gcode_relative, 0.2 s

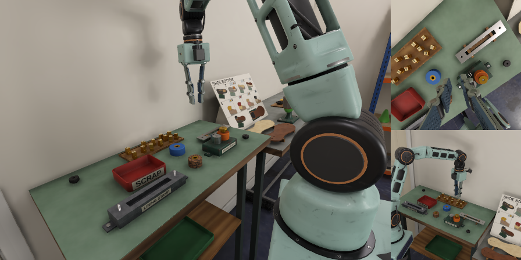R 419 -308 191, -1 1 -100, -62 -79 0, 22. Base. Camera 92 330 343, 44 -82 -36, -89 -45 -5

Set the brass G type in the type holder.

G91 G1 X48.4 Y-3.9 Z-22.5 A-0.4 B-0.3 C-14.7 S22.9
